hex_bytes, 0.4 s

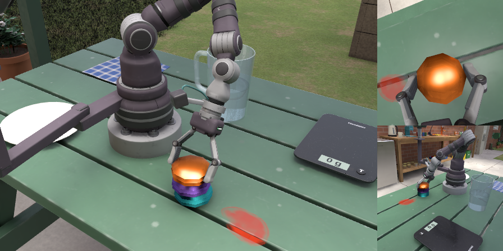R 4 451 559, -33 85 -41, -78 0 63, 72. Camera 520, 0 54 84, 100 0 0

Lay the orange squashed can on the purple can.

7FD7FF804800800800014
